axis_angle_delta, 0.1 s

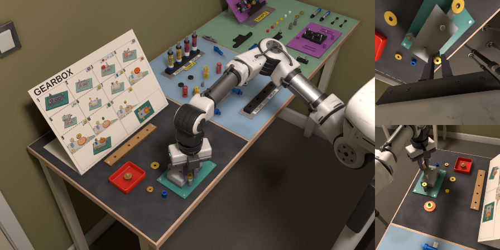R 526 366 60, 0 0 -100, -42 -91 0, 18. Camera -7 815 952, 55 -45 -70, -64 -77 0

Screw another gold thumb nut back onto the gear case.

position: -0.1 0.1 0.1; rotation: 0.00 0.00 -1.00 22.1; gripper: 2.8
